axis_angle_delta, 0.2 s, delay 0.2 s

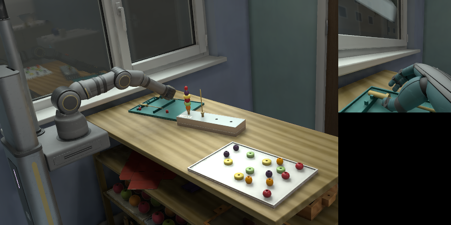R 676 190 43, -5 80 -60, 93 25 26, 22, tips 13 22 104, 20 57 105, 6 56 105. Base. Camera -473 -1511 746, 53 76 -37, 79 -60 -12

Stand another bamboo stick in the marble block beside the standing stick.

position: 0.0 1.8 -1.5; gripper: 1.1; thumb: 0.0 0.6 0.0; index: 0.0 -0.6 0.0; middle: 0.0 -0.6 0.0
base: 0.0 0.0 0.0
